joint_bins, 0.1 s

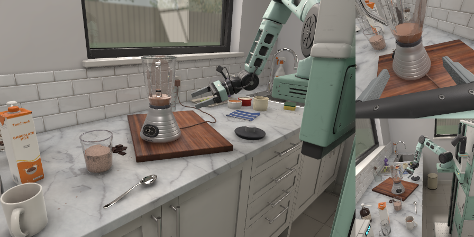R joints 48 62 20 114 87 51 -4, 713 -182 183, 59 71 -37, 80 -58 16, 110. Torso joints 929. Camera 23 506 422, 72 -62 -31, -65 -76 0

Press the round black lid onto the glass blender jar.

125 120 121 129 121 119 138 255 128
